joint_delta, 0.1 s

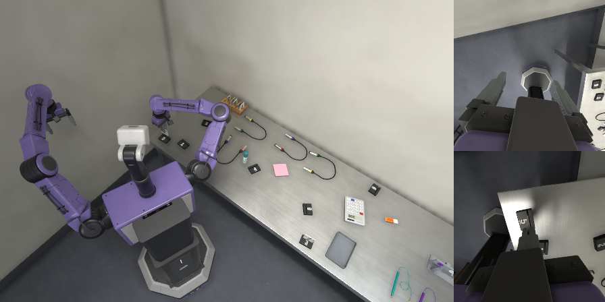R joints 132 52 56 109 -36 -100 54, 471 -229 89, 0 0 -100, 41 -91 0, 2. L joints 147 13 28 60 13 -115 55, 570 216 274, 0 0 -100, 0 -100 0, 94. Torso joints 642. Base. Camera -493 14 1291, 45 -33 -83, -53 -85 5

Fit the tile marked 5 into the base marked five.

R488502495507477520494498 B500500500
